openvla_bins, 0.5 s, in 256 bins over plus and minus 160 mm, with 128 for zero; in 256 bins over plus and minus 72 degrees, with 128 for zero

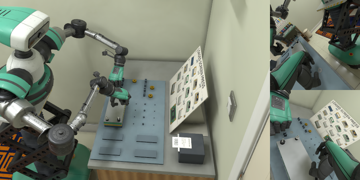R -73 77 1414, 1 75 66, 91 -28 30, 15, tips 17 26 106, 17 68 108, 7 43 74, -10 40 66, -21 39 59. L -122 -13 1611, 1 76 65, 35 -62 71, 15, tips 17 -26 106, 17 -68 108, 6 -43 74, -10 -40 66, -22 -39 60. Base. Camera 1080, -2 -75 -66

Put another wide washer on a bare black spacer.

128 128 128 128 128 128 57 129 123 135 127 135 137 127 129 138 128 128 128 128 128 128 127 129 129 128 128 128 41 128 128 128 128 128 128 128 128 128 128 128 128 128 128 128 128 128 128
